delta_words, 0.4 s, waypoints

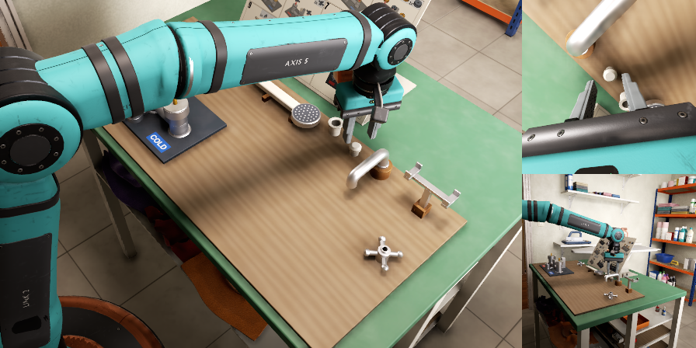R 195 722 687, 0 100 0, -97 0 -24, 40. Camera 790, 1 78 63, 100 -1 0

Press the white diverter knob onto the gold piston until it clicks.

R left 1 down 2 away 1 tipaway 0
